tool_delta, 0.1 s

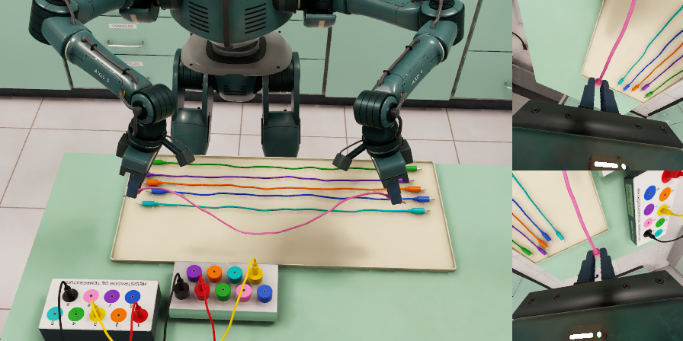R -239 938 815, -29 95 -10, -17 -16 -97, 11. L 267 941 801, 29 95 -13, -11 16 98, 12. Base. Camera 1114, 0 74 68, 100 0 0

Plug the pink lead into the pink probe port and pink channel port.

R486520476498516508489 L519486466502516491488 B500500500
